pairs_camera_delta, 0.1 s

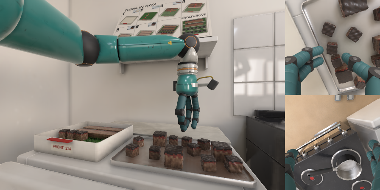R 351 -162 -34, 0 100 0, -69 0 72, 126, tips 0 -75 146, 12 74 147, -12 74 147. L 133 88 420, 0 100 -1, -63 0 -78, 33, tips 0 26 145, 12 -24 146, -12 -24 147. Base. Head 46 0. Camera 1007, 0 -100 0

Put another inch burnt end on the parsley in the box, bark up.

R: position x=+0 y=+0 z=+0 | L: position x=-1 y=+9 z=+1 rotation rx=+0.0 ry=-1.0 rz=+0.0 grip=+1 thumb thumb_x=+0 thumb_y=+0 thumb_z=+0 index index_x=+0 index_y=+0 index_z=+0 middle middle_x=+0 middle_y=+0 middle_z=+0 | head pan=+0.0 tilt=+0.1
